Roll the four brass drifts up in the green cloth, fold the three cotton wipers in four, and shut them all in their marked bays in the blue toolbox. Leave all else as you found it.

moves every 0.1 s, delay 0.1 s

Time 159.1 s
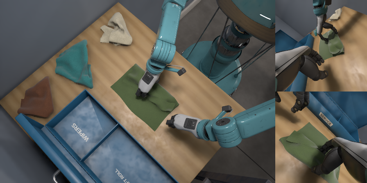C574 R516724320517597517432524431055t515512625i521581625m504581625e542672399 L543714279501600500594499467030t515475624i521431626m504430625e627649298

Rt501511498i500492499
Rt501512498m500495499
Rt500511499
Rt500507500i500495500m500496500
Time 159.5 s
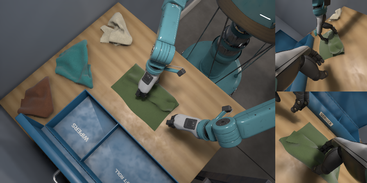C574 R517724320517597518432525431053t515513624i521581625m504581625e542672399 L543714279501600500594499467030t515475624i521431626m504430625e627649298

Ri500494500
R500502501502499498500
R500502501503499497500
R500501500504499496500t500509499
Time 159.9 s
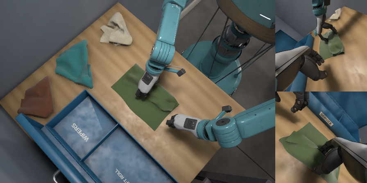C574 R516724320518596519433526431053t515513625i521581625m504581625e542671398 L543714279501600500594499467030t515475624i521431626m504430625e627649298

R499501500504500496500t500510499i500493499m500496499
R499502499504500496500t500511498i500492499m500495499
R498500498504500497500t500509499i500492499m500495499
R499499499504500497500t501508499i500492500m500495500
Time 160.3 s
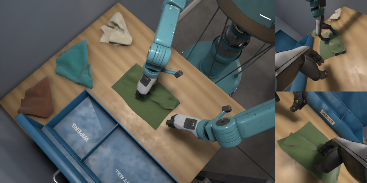C574 R516724319523594524435533432039t515523623i521576625m504577624e542667393 L543714279501600500594499467030t515475624i521431626m504430625e627649298

R499499499503500497500t500499501i500497501m500497501
Rt500499502i500493501m500493501
Rt499499501i500496500m500496500
Rt500502501i500494500m500495500
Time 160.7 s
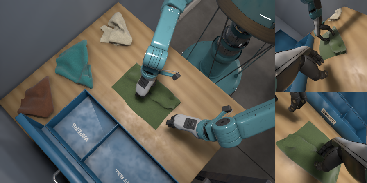C574 R516724319526593527436538433031t515525624i521571626m504571625e542665391 L543714279501600500594499467030t515475624i521431626m504430625e627649298

Rt500504500i500495500m500495500
Rt500507499i499494499m500498500
Rt500501500i500497500
Rt500503499i500496499m500498499
